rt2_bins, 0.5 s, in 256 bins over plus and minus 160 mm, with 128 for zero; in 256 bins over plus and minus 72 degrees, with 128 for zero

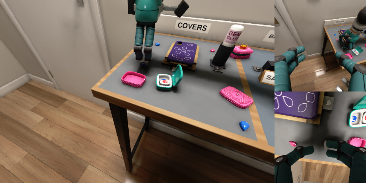R 504 -65 24, 1 0 -100, -95 30 0, 26, tips 0 -22 129, 12 20 131, -12 21 130. L 518 195 249, 52 -56 -64, -73 -68 1, 75, tips 0 46 146, 12 -45 147, -12 -45 147. Base. Head -6 45. Camera 189 -8 192, 71 -7 -70, -10 -99 0

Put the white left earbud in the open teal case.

0 124 129 138 128 128 128 203 128 128 128 128 128 128 128 128 128 128 128 128 128 128 128 103 128 128 128 128 128 128 128 128 128 128 128 128 128 128
